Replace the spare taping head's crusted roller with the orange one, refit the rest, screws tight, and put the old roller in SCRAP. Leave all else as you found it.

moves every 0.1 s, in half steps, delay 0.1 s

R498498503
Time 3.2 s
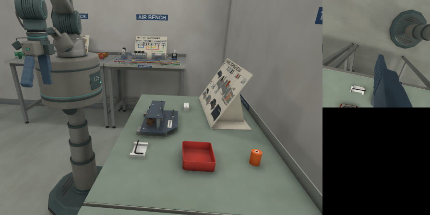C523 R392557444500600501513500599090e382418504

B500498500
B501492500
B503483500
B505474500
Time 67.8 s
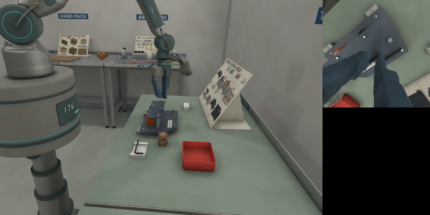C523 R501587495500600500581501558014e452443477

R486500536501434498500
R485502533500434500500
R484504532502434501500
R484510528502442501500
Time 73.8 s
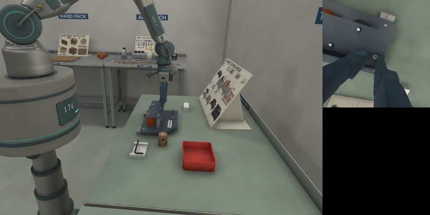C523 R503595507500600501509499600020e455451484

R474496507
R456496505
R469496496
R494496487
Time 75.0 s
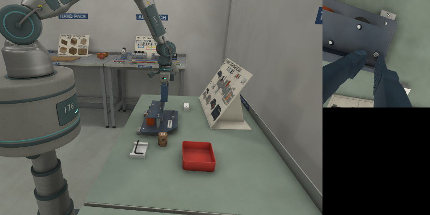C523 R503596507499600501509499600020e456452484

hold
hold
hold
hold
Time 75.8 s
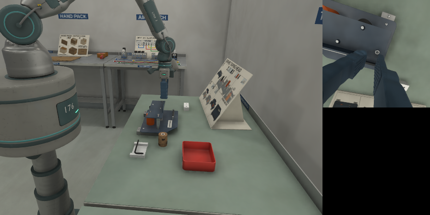C523 R503590505500600500509500600020e453448483

R473492391
R470496389
R470496389
R470498394
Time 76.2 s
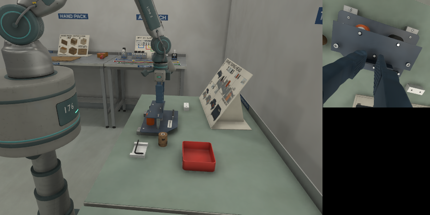C523 R497589482500600501509499600020e453441471

R476506410
R482518433
R488528463
R494530487
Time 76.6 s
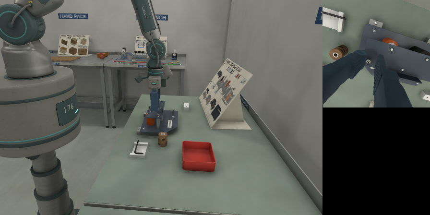C523 R493591465500600501509499600020e454439460

R497520498
hold
hold
R498496499
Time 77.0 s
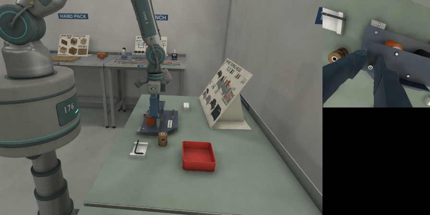C523 R492595464500600500509500600020e457442459

R499498497
R499498490
R501498484
R514498486
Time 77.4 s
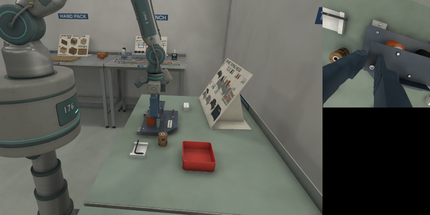C523 R493595464500600500509500600020e457443459

R529500485
R539500485
R537500488
R520500494
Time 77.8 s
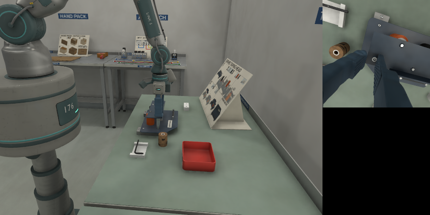C523 R498595463499600501509499600020e458444458

R501500503
R464496507
R438494507
R457494496
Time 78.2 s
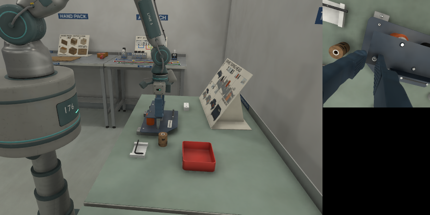C523 R496595464500600500509500600020e458444458

R491500485
R518502483
R533502483
R539500485
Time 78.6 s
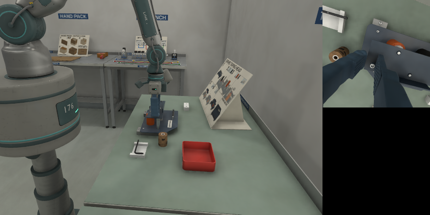C523 R494595464500600501508499600020e457443458

R536500485
R520500494
R501498503
R470498506
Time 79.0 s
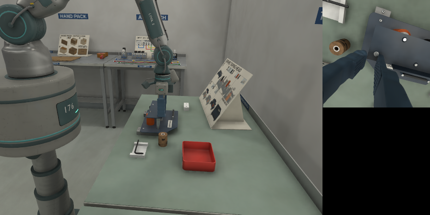C523 R500596463500600501509499600020e459445457

R446496505
R462496496
R491498485
R515500484
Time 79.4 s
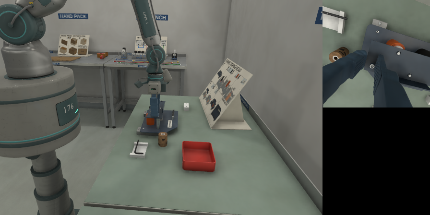C523 R493595464500600500509500600020e457443459

R528500483
R534500484
R533500486
R520498494
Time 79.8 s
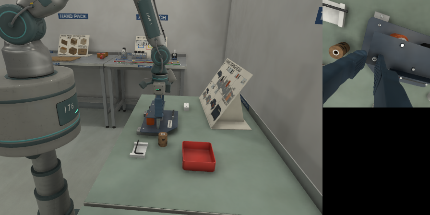C523 R498596463499600501509499600020e458444457

R501498503
R470498506
R446496505
R464494496
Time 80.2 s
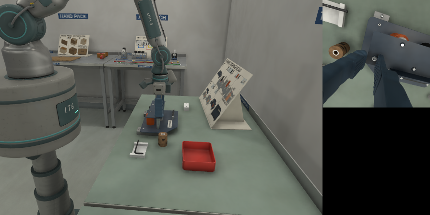C523 R496596464500600500509500600020e458444458

R491498485
R515500484
R530500484
R539500485
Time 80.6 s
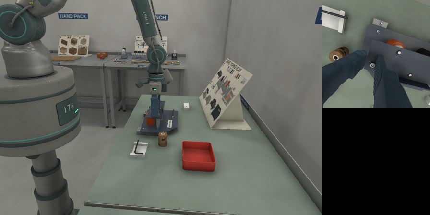C523 R494595464499600501508500600020e457443458

R538500487
R520500494498500499500
R502498504
R474498507
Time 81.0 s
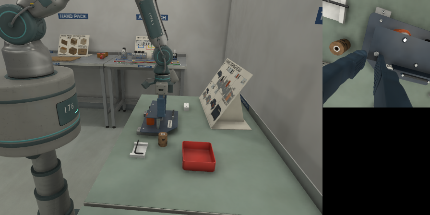C523 R500596463500600501509499600020e459445457

R455498506
R466498497
R494498487
R514498486
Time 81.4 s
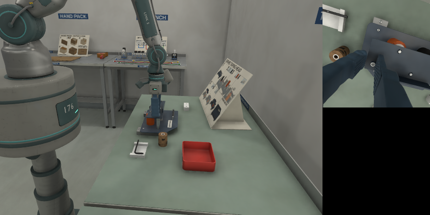C523 R494595463500600500509500600020e457443459

R524498485
R530498487
R532498488
R519498496
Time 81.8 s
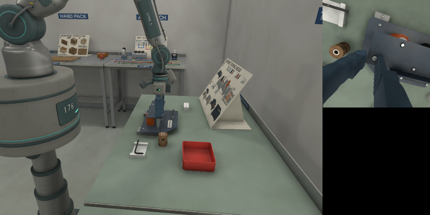C523 R498596463499600501509499600020e459445457

R502498504
R474498507
R455496506
R467496495
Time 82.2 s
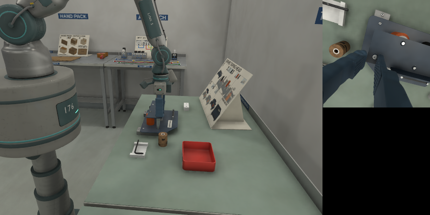C523 R497596464500600500509500600020e458445458

R493496486
R514500486
R526500486
R530500487
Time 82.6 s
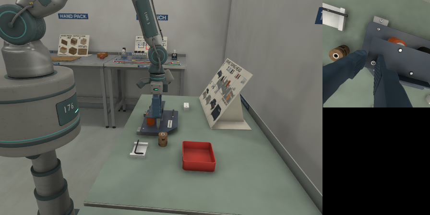C523 R495595463500600501508500600020e458444458

R530500487
R522498495
R513498502
R501498503
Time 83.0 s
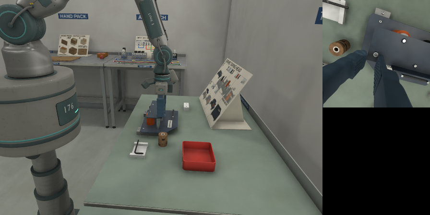C523 R500596463499600501509499600020e459445457

hold
hold
hold
hold
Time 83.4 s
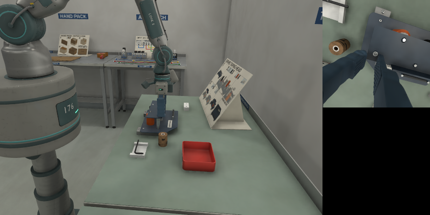C523 R500596464500600500509500600020e459445458

hold
R498470499500500500528
R494446494500494500500
R477448473503472507500
R460470447503448514500
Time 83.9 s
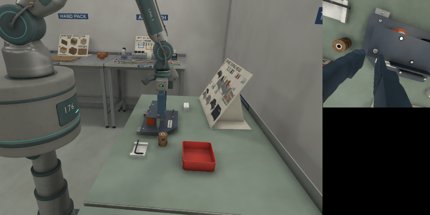C523 R500590463500600500507500600032e456441458

R453488430505436518500
R447496424507434519500
R444498422510434518500
R443498424511434517500
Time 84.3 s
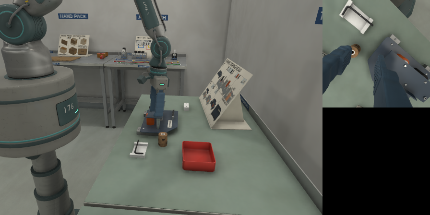C523 R490587450488599502465494593048e454438449

R445506428513434516500
R450516434515434517500
R458534441517436518500
R462548449518436517500
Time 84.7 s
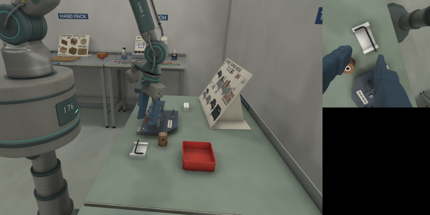C523 R479588435476597503426479564048e455439438

R467560459519440515500
R473564468520446513500
R478552478515458510500
R486534486510472507500
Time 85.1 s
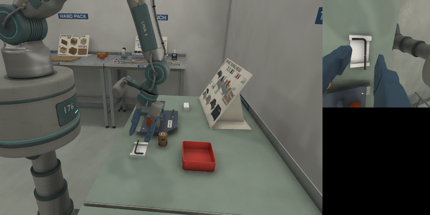C523 R472601425463593505410463522048e462452430

R492514494505486503500
hold
R499498502
R499498502498500499500
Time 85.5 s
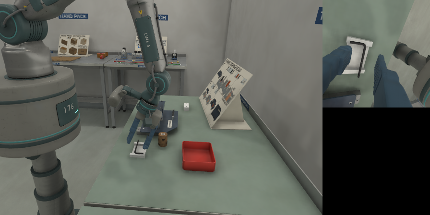C523 R471605423459591504409459508048e465457428

hold
R502502501500500500464
R514520507500496500500
R524538514500494500500
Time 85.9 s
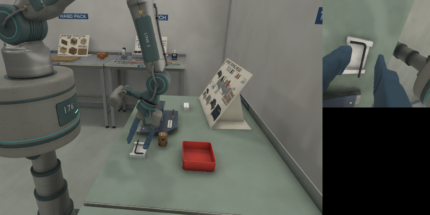C523 R471606424460591504409459508047e465457428

R513544513
R493542507498498499500
R481526504498502499500
R481510504501506498500
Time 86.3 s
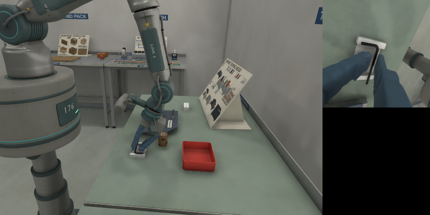C523 R474615426459591502409459506012e469466430

R487500501501506498500
hold
hold
hold
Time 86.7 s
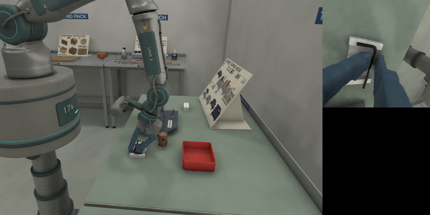C523 R471616426460591504409459508012e470466429

hold
hold
R498498503
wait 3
R499500502
R499504502500500500496
